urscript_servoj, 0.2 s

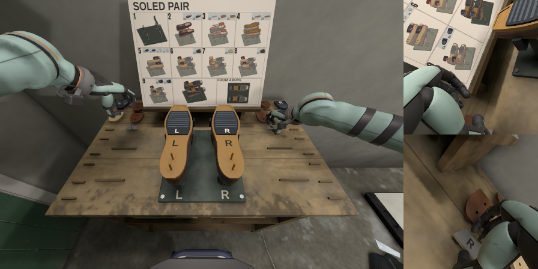R joints 78 78 -65 103 80 -61 62, 620 -286 6, 0 0 -100, 99 14 0, 18, tips 13 18 90, 14 61 91, 5 37 62. L joints 92 88 -60 113 112 -70 38, 557 236 148, 0 0 -100, -84 54 0, 17, tips 14 -19 90, 14 -60 91, 5 -37 62. Torso joints 123. Base. Head 0 33. Camera 236 1 420, 64 0 -76, 0 -100 0
servoj([1.3602, 1.3686, -1.1363, 1.7944, 1.3882, -1.0653, 1.0763]) # right
rq_move(198) # right
set_thumb([0.013, 0.018, 0.090]) # right
set_index([0.014, 0.061, 0.091]) # right
set_middle([0.005, 0.037, 0.062]) # right
servoj([1.6117, 1.5332, -1.0396, 1.9641, 1.9574, -1.2247, 0.6548]) # left
rq_move(202) # left
set_thumb([0.014, -0.019, 0.090]) # left
set_index([0.014, -0.060, 0.091]) # left
set_middle([0.005, -0.037, 0.062]) # left
set_torso([0.123])
set_base([0.000, 0.000, 0.0000])
set_head([0.0017, 0.5688])

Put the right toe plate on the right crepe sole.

servoj([1.3609, 1.3665, -1.1373, 1.7910, 1.3910, -1.0669, 1.0746]) # right
set_index([0.013, 0.061, 0.091]) # right
servoj([1.5877, 1.5354, -1.0724, 1.9452, 1.8421, -1.2135, 0.7878]) # left
rq_move(199) # left
set_thumb([0.014, -0.018, 0.090]) # left
set_index([0.014, -0.061, 0.092]) # left
set_head([-0.0011, 0.5661])
